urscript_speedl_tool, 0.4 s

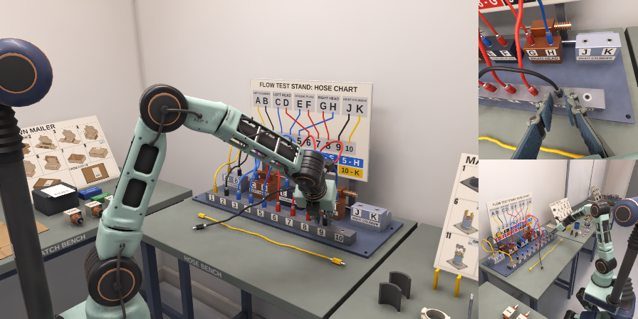R 217 496 1049, 26 74 63, 93 -1 -37, 23. Base. Camera 572, -1 29 96, 100 4 0

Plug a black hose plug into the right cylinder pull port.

speedl(in_tool([0.011, -0.145, -0.121, -0.24, -0.54, 0.36]), a=5)
rq_move(170)
set_base([0.000, 0.000, 0.000])
